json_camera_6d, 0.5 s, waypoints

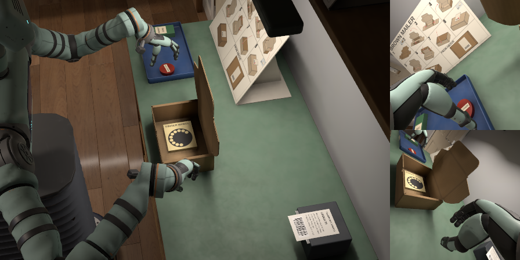R -24 134 1402, 12 54 83, 61 -70 37, 31, tips 12 17 104, 17 61 105, 4 61 105. L -103 -234 1809, 1 66 75, -91 31 -27, 72, tips 13 3 105, 17 -79 105, 3 -83 105. Base. Camera 2095, -1 -66 -75
{"right": {"position": [-0.024, 0.134, 1.402], "rotation": [-0.780, -0.467, 0.417, 0.614, -0.699, 0.367], "gripper": 0.031, "thumb": [0.012, 0.017, 0.104], "index": [0.017, 0.061, 0.105], "middle": [0.004, 0.061, 0.105]}, "left": {"position": [-0.103, -0.234, 1.809], "rotation": [0.409, 0.681, -0.608, -0.912, 0.312, -0.266], "gripper": 0.072, "thumb": [0.013, 0.003, 0.105], "index": [0.017, -0.079, 0.105], "middle": [0.003, -0.083, 0.105]}, "base": [0.000, 0.000, 0.000]}

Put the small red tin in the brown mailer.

{"right": {"position": [-0.024, 0.134, 1.401], "rotation": [-0.780, -0.466, 0.417, 0.614, -0.698, 0.368], "gripper": 0.031, "thumb": [0.013, 0.019, 0.104], "index": [0.018, 0.061, 0.105], "middle": [0.004, 0.062, 0.105]}, "left": {"position": [-0.101, -0.254, 1.847], "rotation": [0.441, 0.675, -0.592, -0.897, 0.336, -0.285], "gripper": 0.060, "thumb": [0.013, -0.004, 0.106], "index": [0.017, -0.073, 0.106], "middle": [0.003, -0.076, 0.105]}, "base": [0.000, 0.000, 0.000]}
